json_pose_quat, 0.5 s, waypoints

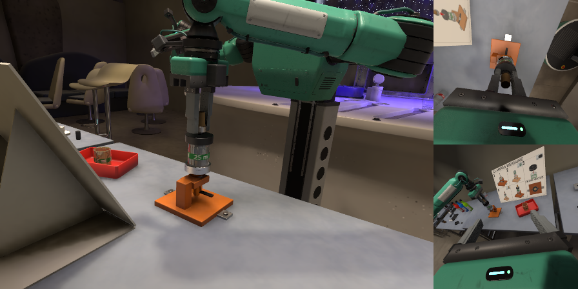R 537 -166 324, 69 63 -36, 57 -77 -28, 110. L 714 261 167, 0 -1 -100, -97 -26 1, 25. Camera 1006 666 275, -62 -74 -28, -78 63 6
{"right": {"position": [0.537, -0.166, 0.324], "rotation": [0.284, -0.804, -0.180, -0.491], "gripper": 0.110}, "left": {"position": [0.714, 0.261, 0.167], "rotation": [0.006, 0.794, -0.608, 0.001], "gripper": 0.025}}

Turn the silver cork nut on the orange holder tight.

{"right": {"rotation": [0.283, -0.804, -0.180, -0.491]}, "left": {"position": [0.712, 0.265, 0.167], "rotation": [0.008, 0.362, -0.932, 0.000], "gripper": 0.021}}
